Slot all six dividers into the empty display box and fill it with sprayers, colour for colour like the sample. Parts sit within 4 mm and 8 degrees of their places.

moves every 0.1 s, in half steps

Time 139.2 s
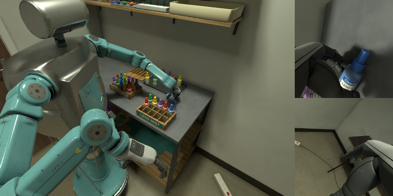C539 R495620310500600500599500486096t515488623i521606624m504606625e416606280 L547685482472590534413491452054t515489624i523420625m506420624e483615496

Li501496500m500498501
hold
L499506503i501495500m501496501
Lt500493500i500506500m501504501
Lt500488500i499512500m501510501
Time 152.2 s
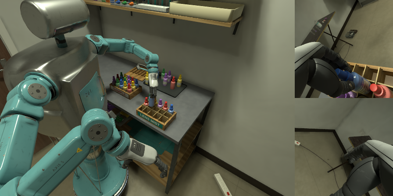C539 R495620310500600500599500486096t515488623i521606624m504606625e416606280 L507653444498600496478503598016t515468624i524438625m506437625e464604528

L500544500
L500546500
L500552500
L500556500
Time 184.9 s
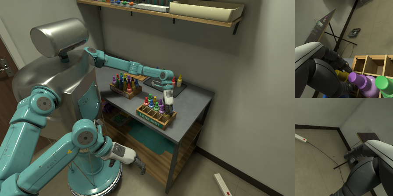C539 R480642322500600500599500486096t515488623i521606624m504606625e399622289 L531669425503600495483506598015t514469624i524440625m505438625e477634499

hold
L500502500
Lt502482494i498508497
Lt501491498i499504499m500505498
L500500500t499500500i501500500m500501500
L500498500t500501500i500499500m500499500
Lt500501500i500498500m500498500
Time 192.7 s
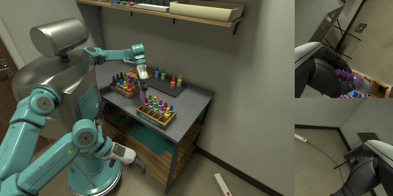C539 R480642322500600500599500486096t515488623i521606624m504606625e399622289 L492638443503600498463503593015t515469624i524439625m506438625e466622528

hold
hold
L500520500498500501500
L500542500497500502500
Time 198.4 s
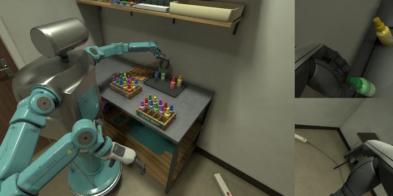C539 R480642322500600500599500486096t515488623i521606624m504606625e399622289 L537663554500600500406500465026t515474624i524432625m506433625e441617549

L498556504
L498540501
L499522498
hold
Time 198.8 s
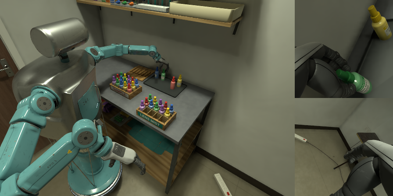C539 R480642322500600500599500486096t515488623i521606624m504606625e399622289 L537670555500600500406500465026t515474624i524432625m506433625e441619549

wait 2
L500502500t500496500i500505500m500505500
hold
Lt500496500i500505500m500505500
Lt500496500i500505500m500505500
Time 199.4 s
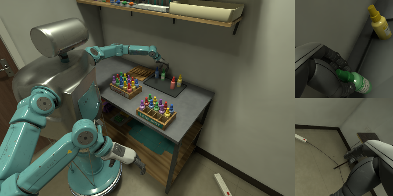C539 R480642322500600500599500486096t515488623i521606624m504606625e399622289 L537670555501600500406500465019t515471624i524437626m506437625e441619549

Lt501497499i499502499m500501499
Lt501488497i499505498m500504498
Lt502480493i498509497m500507496
L500496500t502480493i499510497m500509496
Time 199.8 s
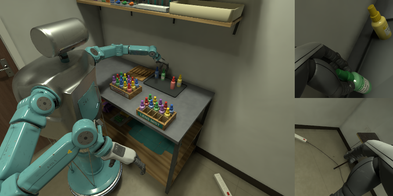C539 R480642322500600500599500486096t515488623i521606624m504606625e399622289 L537670555500600500406500465016t515468624i524437625m506438625e441619549

L500476500t502480493i498512496m499510496
L502448499
L497416492500502500500
L494396478500504500500
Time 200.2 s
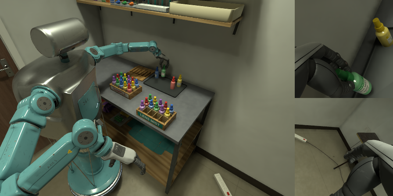C539 R480642323500600500599500486096t515488623i521606624m504606625e399622289 L536658553501600500406501466015t515468624i524438625m506439625e441617549

L484396451500512500500
L477408425500522500500
L469430404500532500500
L464448388500542500500
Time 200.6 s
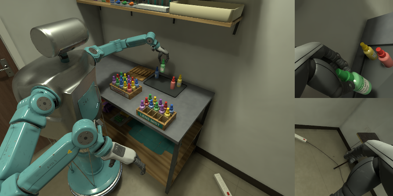C539 R480642322500600500599500486096t515488623i521606624m504606625e399622289 L531640537501600500401501483015t515468624i524438625m506439625e439612551

L461468376500552500500
L459482373500558500500
L458494371499562498500e502498499
L459498370497566499500e513502494
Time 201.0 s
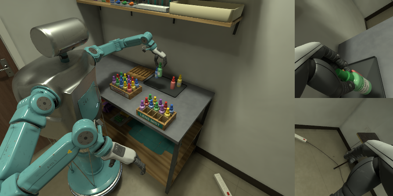C539 R480642322500600500599500486096t515488623i521606624m504606625e399622289 L523636510502600500403502525015t515468624i524438625m506439625e439612551

L459502370497570499500e525514487
L461502369497570499500e538524479
L459502370497570499500
L459502370497568499500
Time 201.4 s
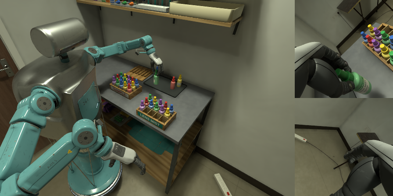C539 R480642323500600500599500486096t515488623i521606624m504606625e399623289 L515637483503600498427503569015t515468624i524438625m506439625e446615547

L459500370497566499500
L459500370497564499500
L460500372497558499500
L460502374497552499500
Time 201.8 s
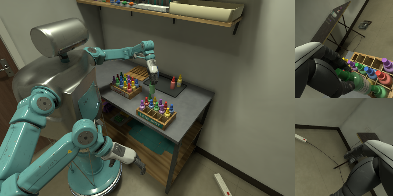C539 R480642322500600500599500486096t515488623i521606624m504606625e399623289 L506637456502600496464505593015t515468624i524438625m506439625e461622534

L463502384497542499500
L468502400500532500500
L478502431500520500500
L487504461497510499500
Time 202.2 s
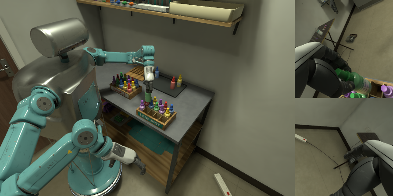C539 R480642322500600500599500486096t515488623i521606624m504606625e399623289 L501637437502600495484505599015t515468624i524438625m506439625e471625520

L494504483497504499500
hold
hold
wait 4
L501498502
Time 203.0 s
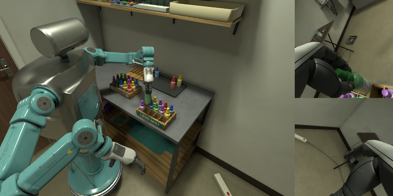C539 R480642322500600500599500486096t515488623i521606624m504606625e399622289 L500638436502600494485506599015t515468624i524438625m506439625e472626519

hold
hold
L500500500
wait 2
L498520501501500502500t501481493m500508497
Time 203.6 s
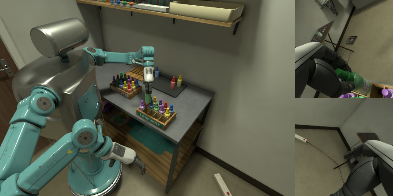C539 R480642322500600500599500486096t515488623i521606624m504606625e399622289 L500638436502600494485506599015t515468624i524438625m506439625e472626519

L497542499502500503500
L499562498502500503500
L500568500
L500560500
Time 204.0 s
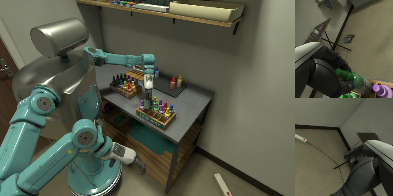C539 R480642322500600500599500486096t515488623i521606624m504606625e399623289 L500651436500600496485504599015t514468623i524438625m506439625e469631520

L500548500500500500500
L500544500e488512507
L500548500
L500554500
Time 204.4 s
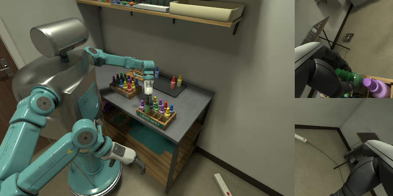C539 R480642322500600500599500486096t515488623i521606624m504606625e399622289 L500661436500600496485504599015t514468623i524438625m506439625e466634521

L500556500
L500544500
L500528500
L500514500
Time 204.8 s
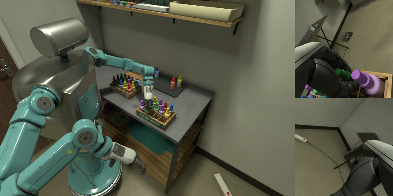C539 R480642322500600500599500486096t515488623i521606624m504606625e399622289 L500669436500600496485504599015t514468623i524438625m506438625e464638522

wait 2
Lt501490497i499506498m500505498
L500500500t500500501i500501500m500501500
L500498500t500501500i500499500m500499500
L500494500t500501500i500498500m500498500
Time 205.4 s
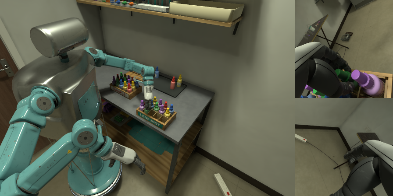C539 R480642322500600500599500486096t515488623i521606624m504606625e399622289 L500669436500600496485504599018t514470624i524437625m506438625e464638522

L500474500t500501499i500497500m500497500
L499448503t500502500i500497500m500497500
L500432512500498500500t500502500
L505432530500492500500t501502500m500498500
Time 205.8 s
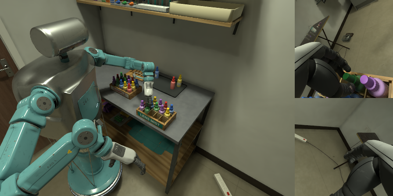C539 R480642322500600500599500486096t515488623i521606624m504606625e399622289 L500660437500600496485504599023t514472624i524433625m506434625e466635522

L513448567501480502500t501502500i500499500m500498500
L520466605501468502500
L524484626500458500500
L526494632500448500500m501500500
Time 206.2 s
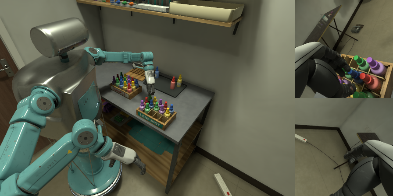C539 R480642323500600500599500486096t515488623i521606624m504606625e399622289 L504652456501600496464504593026t515473624i524432625m506432625e457628536

L525498635503442501500
L525500635503438501500
L527500634503434501500
L527500634501430502500
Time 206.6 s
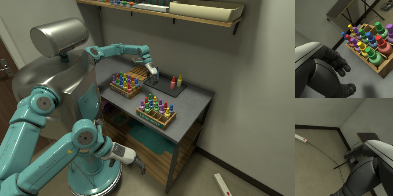C539 R480642323500600500599500486096t515488623i521606624m504606625e399622289 L509652485501600497427503568026t515474624i524432625m507433625e439617550

L527500634501430502500
L525500635503430501500
L525500635503430501500
L527500634501430502500
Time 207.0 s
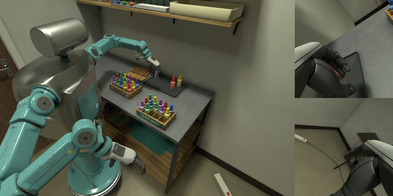C539 R480642322500600500599500486096t515488623i521606624m504606625e399622289 L514651513501600499403502524026t515474624i524432625m507433625e427604555

L527502634501434502500
L527502634501438502500
L525502635501442502500
L526506632503448501500
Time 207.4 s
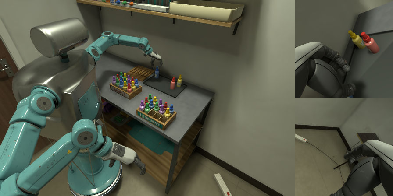C539 R480642322500600500599500486096t515488623i521606624m504606625e399622289 L519652542500600499402500478026t515474624i524432625m507433625e425601556

L524520619503458501500
L519532599501470502500
L512536561500484500500
L507530526502494499500
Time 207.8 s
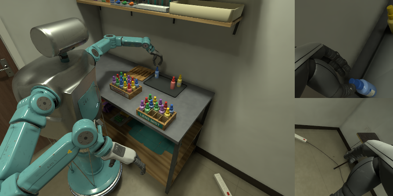C539 R480642323500600500599500486096t515488623i521606624m504606625e399622289 L523657563500600499410500456026t515474624i524432625m507433625e428606555

L501518506
L500508500
L502502499500500500500
hold
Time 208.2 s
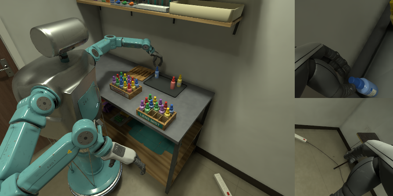C539 R480642322500600500599500486096t515488623i521606624m504606625e399622289 L523659564500600500410500455026t515474624i524432625m507433625e428607555

hold
hold
L497528499
L497554499
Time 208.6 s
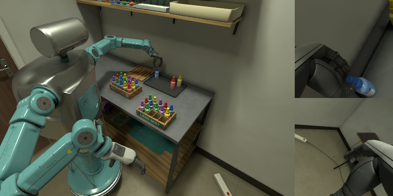C539 R480642322500600500599500486096t515488623i521606624m504606625e399622289 L523663564500600500411500455026t515474624i524432625m507433625e428607555

L497556499
L500542500
L500522500
hold
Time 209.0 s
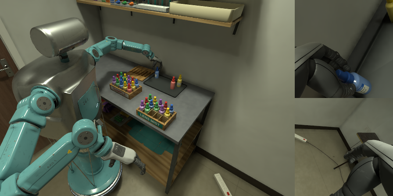C539 R480642322500600500599500486096t515488623i521606624m504606625e399622289 L523670564500600500410500455026t515474624i524432625m507433625e429609554

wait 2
L500502500t500496501i500505500m500505500
Lt500492501
Lt500496501i500505500m500505500
Lt501500500i500505500m500501500
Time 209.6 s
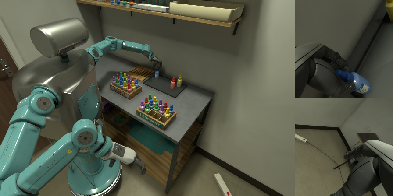C539 R480642322500600500599500486096t515488623i521606624m504606625e399622289 L523670564500600500410500455019t515470625i524436626m507436626e429609554

Lt501492497i499504499m499504498
Lt502483494i499507497m499508496
Lt502482494
L500496500t501486496m500507498
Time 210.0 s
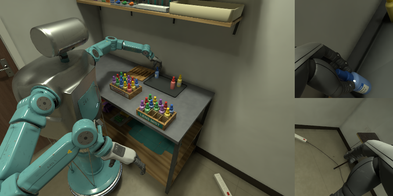C539 R480642323500600500599500486096t515488623i521606624m504606625e399622289 L523670564500600500410500455016t515468624i524438625m506437625e429609554

L500476500t501486496
L499450498t501485495i498507498m500507497
L499418491500502500500m500508497
L498398478501504502500t501483495i498508498
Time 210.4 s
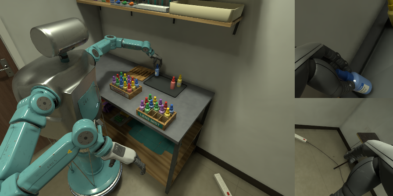C539 R480642323500600500599500486096t515488623i521606624m504606625e399622289 L523661563500600500410500456016t515468624i524437625m506437625e428606555

L495396454500510500500t501481494i499510497m499509496
L491408428500518500500t501480493m499510496
L488428404500528500500
L488448385500536500500
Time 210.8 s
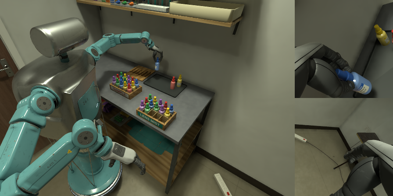C539 R480642322500600500599500486096t515488623i521606624m504606625e399622289 L521642549500600501405501467015t515468624i524438625m506437625e427603555

L486468375500544500500
L485482370500550500500
L484492369499556498500e525518494
L484496369497560499500e531524490
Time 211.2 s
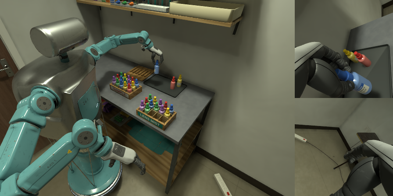C539 R480642322500600500599500486096t515488623i521606624m504606625e399622289 L518637522501600501400501502015t515468624i524438625m506437625e430607554

L484498369497562499500e542534484
L486502367497562499500e554540476
L484502369499562498500t502482494i498510497
L484500369499564498500
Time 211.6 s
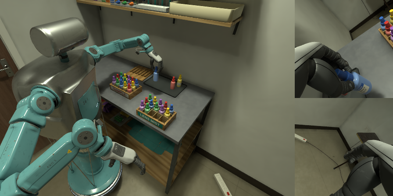C539 R480642323500600500599500486096t515488623i521606624m504606625e399622289 L515637494502600500411502546015t515468624i524438625m506437625e441614549

L485500370497562499500
L485500370497560499500
L484500369497558499500
L486500367497556499500
